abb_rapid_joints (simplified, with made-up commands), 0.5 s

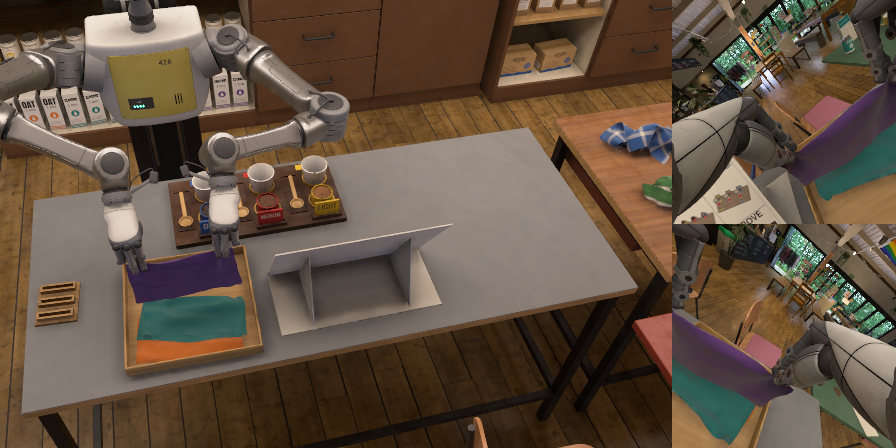R joints 109 53 -109 112 50 -57 102, 725 -96 1030, 20 0 -98, 98 1 20, 0, tips 17 43 136, 26 54 136, 7 55 136, -11 47 60. L joints 75 49 -63 110 42 -78 72, 729 95 1031, 21 -2 -98, -97 12 -21, 0, tips 17 -41 135, 27 -53 135, 8 -53 136, -11 -47 60. Torso joints 649. Base. Camera 1749 44 2231, -64 20 -74, 26 96 3
T_ROB_R: MoveAbsJ [108.9,52.9,-109.3,112.2,49.6,-57.0,101.8], v10, fine, tool0;
T_ROB_R: g_MoveTo 0.0;
T_ROB_R: Set_thumb [17.1,42.9,136.1];
T_ROB_R: Set_index [26.1,54.4,135.8];
T_ROB_R: Set_middle [6.7,54.6,136.2];
T_ROB_R: Set_ring [-10.7,46.8,60.2];
T_ROB_L: MoveAbsJ [75.3,48.5,-63.3,110.4,42.3,-78.3,72.0], v10, fine, tool0;
T_ROB_L: g_MoveTo 0.0;
T_ROB_L: Set_thumb [16.9,-41.1,135.2];
T_ROB_L: Set_index [26.9,-52.8,135.3];
T_ROB_L: Set_middle [8.0,-53.0,136.2];
T_ROB_L: Set_ring [-10.9,-46.8,60.3];
Set_torso [649.5];
Set_base [0.0,0.0,0.0];

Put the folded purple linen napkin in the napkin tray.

T_ROB_R: MoveAbsJ [106.2,49.5,-110.6,102.9,49.3,-51.7,99.0], v100, fine, tool0;
T_ROB_R: Set_thumb [20.1,63.8,128.9];
T_ROB_R: Set_index [24.0,46.6,132.9];
T_ROB_R: Set_middle [6.0,46.5,132.0];
T_ROB_R: Set_ring [-10.7,46.1,60.5];
T_ROB_L: MoveAbsJ [75.2,44.6,-64.6,100.0,41.1,-71.9,67.9], v150, fine, tool0;
T_ROB_L: g_MoveTo 0.5;
T_ROB_L: Set_thumb [18.9,-60.2,128.8];
T_ROB_L: Set_index [23.6,-44.7,132.5];
T_ROB_L: Set_middle [6.0,-43.6,131.3];
T_ROB_L: Set_ring [-10.9,-46.1,60.6];
Set_base [0.0,-0.1,0.0];
